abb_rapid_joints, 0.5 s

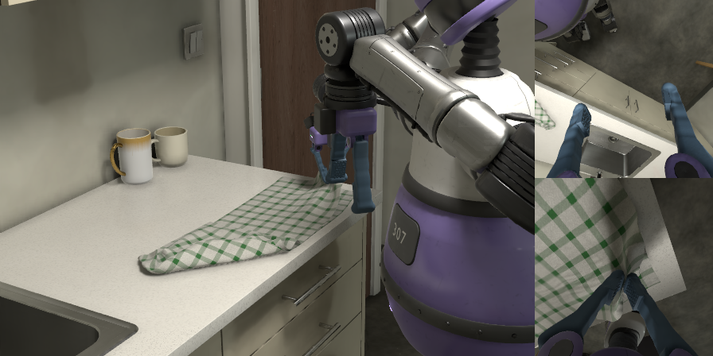R joints 61 135 -94 132 89 -58 -95, 125 -544 45, -1 0 -100, -100 -3 1, 2. L joints 121 53 -83 119 -57 108 -108, 340 231 328, 0 0 -100, 0 100 0, 100. Torso joints 290. Camera 698 1293 763, -21 -91 -35, -97 23 -2
T_ROB_R: MoveAbsJ [60.9,135.3,-93.8,132.1,89.1,-58.4,-95.4], vmax, fine, tool0;
T_ROB_R: g_MoveTo 2.3;
T_ROB_L: MoveAbsJ [121.2,53.4,-83.1,118.8,-56.9,107.7,-108.1], vmax, fine, tool0;
T_ROB_L: g_MoveTo 100.0;
Set_torso [290.4];

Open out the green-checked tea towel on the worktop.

T_ROB_R: MoveAbsJ [62.0,136.3,-90.6,131.7,91.9,-61.9,-97.0], vmax, fine, tool0;
T_ROB_R: g_MoveTo 5.2;
T_ROB_L: MoveAbsJ [121.1,53.5,-83.1,119.0,-57.0,107.5,-108.1], vmax, fine, tool0;
Set_torso [291.3];
